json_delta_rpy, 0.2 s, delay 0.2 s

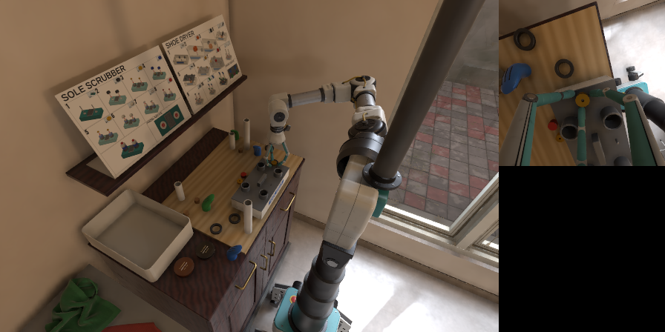R 388 -379 90, 1 -1 -100, -66 75 -1, 34, tips 0 -23 199, 21 13 200, -21 11 199. Base. Camera 44 551 1019, 33 -64 -69, -89 -46 0

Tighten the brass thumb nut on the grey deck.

{"arm": {"position": {"x": 0.2, "y": 0.7, "z": -0.1}, "rotation": {"roll": -0.1, "pitch": 0.5, "yaw": 20.9}, "grip": 0.21}}
